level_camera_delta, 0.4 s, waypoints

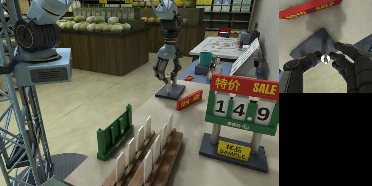R 153 353 1012, 0 100 0, -90 0 -43, 19, tips 0 -23 176, 30 31 178, 0 19 180, -30 31 178. Camera 466, 0 40 92, 100 0 0

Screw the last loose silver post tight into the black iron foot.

R501504500500500500485t500511496i500500500m500482493r500500500
